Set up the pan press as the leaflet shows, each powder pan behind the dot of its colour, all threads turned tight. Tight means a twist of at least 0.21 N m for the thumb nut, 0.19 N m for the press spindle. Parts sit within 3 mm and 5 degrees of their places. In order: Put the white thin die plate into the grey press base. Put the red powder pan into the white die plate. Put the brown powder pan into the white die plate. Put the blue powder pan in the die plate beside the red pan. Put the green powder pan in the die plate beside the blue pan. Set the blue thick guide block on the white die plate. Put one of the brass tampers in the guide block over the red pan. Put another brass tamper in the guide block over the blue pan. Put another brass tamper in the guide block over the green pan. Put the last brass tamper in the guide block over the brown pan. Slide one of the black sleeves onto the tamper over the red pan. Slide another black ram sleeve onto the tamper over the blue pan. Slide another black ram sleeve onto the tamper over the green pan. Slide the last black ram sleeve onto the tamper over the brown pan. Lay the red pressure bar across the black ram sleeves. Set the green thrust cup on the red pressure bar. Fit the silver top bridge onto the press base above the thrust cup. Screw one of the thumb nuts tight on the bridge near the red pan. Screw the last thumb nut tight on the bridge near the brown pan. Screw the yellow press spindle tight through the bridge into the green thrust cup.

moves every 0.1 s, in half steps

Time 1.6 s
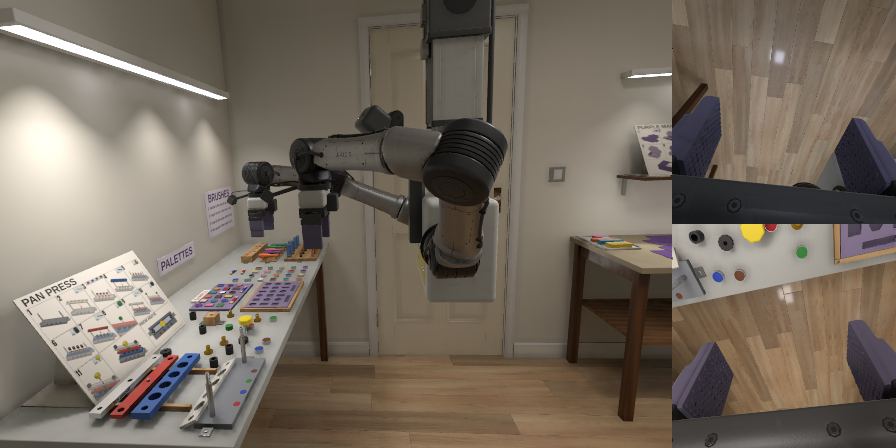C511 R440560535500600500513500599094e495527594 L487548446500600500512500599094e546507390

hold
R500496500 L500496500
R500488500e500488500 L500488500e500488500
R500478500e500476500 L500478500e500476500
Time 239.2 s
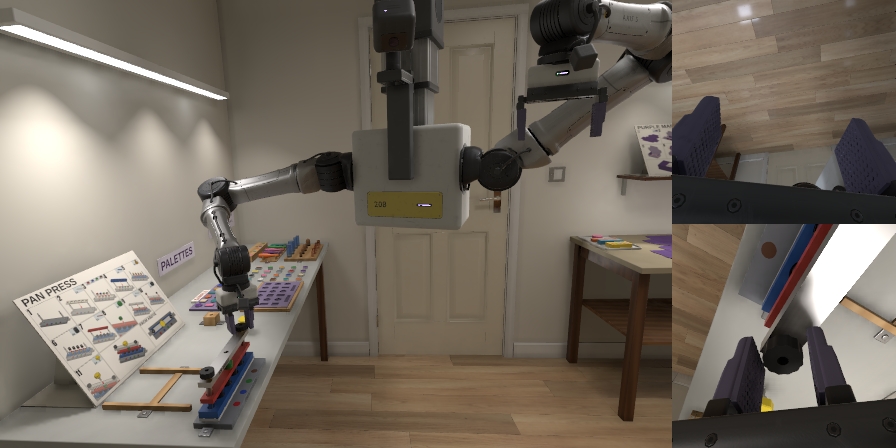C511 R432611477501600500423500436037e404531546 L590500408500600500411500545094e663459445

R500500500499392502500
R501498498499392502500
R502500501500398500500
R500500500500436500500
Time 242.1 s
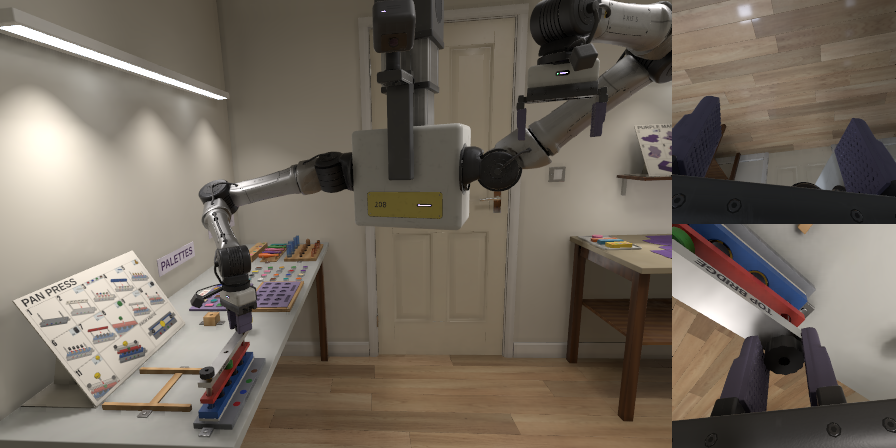C511 R432611477500600500437500578030e405533547 L590500408500600500411500545094e663459445

R499500502500612500500
R499500502500610500500
R500500500500610500500e499500502
R500500500500610500500
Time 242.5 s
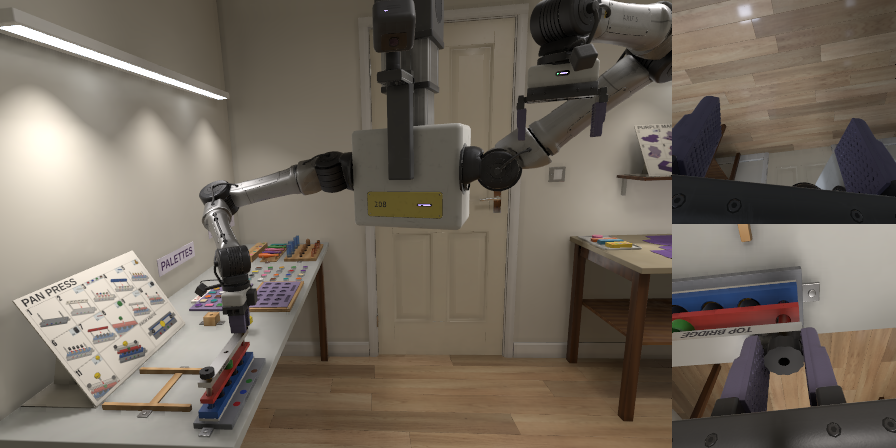C511 R432611477500600500511500599030e405534548 L590500408500600500411500545094e663459445

R500500500500610500500
R502500501500612500500
R500500500500604500500
R500500500500566500500
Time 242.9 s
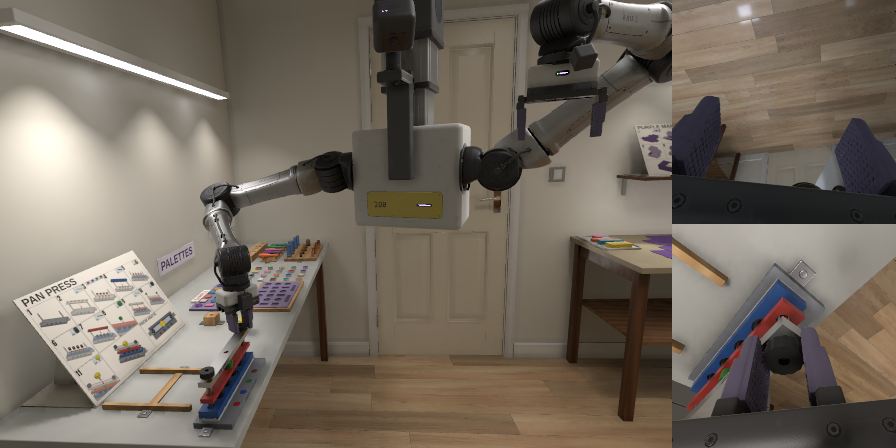C511 R432611477500600500575500566029e405535548 L590500408500600500411500545094e663459445

R500500500500526500500
hold
hold
R500500500500502500527
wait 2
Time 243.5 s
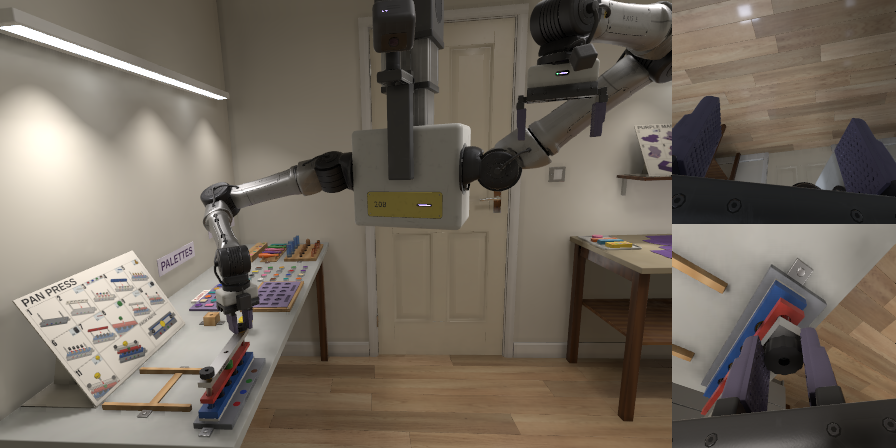C511 R432611477500600500578500562030e405536549 L590500408500600500411500545094e663459445

hold
hold
hold
hold
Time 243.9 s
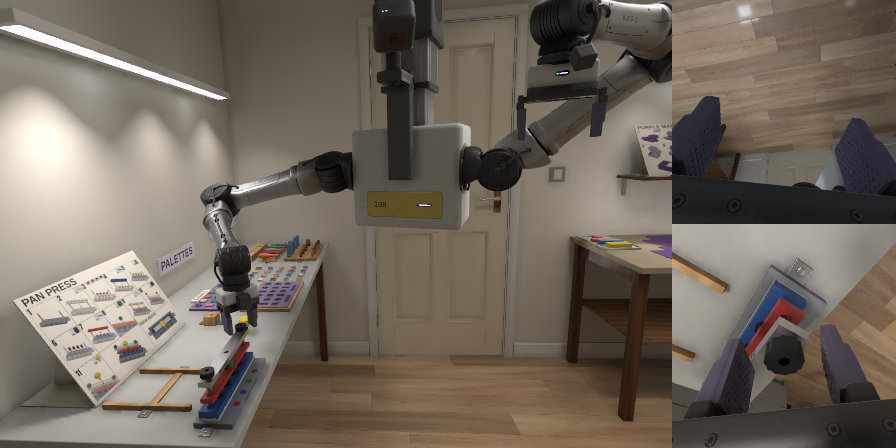C511 R432611477500600500579500562056e405536549 L590500408500600500411500545094e663459445

hold
R500490500500496500500
R499468502500490500500
R496454515500472500500
R490450537500448500500
